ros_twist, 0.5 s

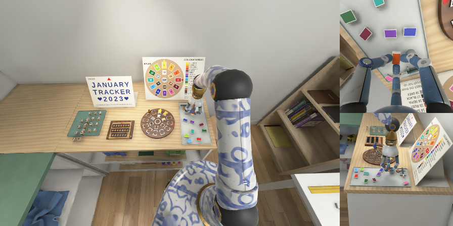R 516 223 60, -1 -1 -100, 49 87 -1, 18, tips 0 -18 146, 15 9 146, -13 7 145. Base. Camera 6 179 745, 52 22 -82, 39 -92 0

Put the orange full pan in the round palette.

twist: {linear: {x: -0.126, y: 0.208, z: -0.005}, angular: {x: -0.01, y: -0.02, z: -1.21}}
gripper: {position: 0.002}
thumb: {thumb_x: 0.000, thumb_y: 0.000, thumb_z: 0.000}
index: {index_x: -0.002, index_y: -0.001, index_z: -0.001}
middle: {middle_x: 0.002, middle_y: 0.000, middle_z: 0.000}
cmd_vel: {linear: {x: 0.000, y: 0.000}, angular: {z: 0.000}}
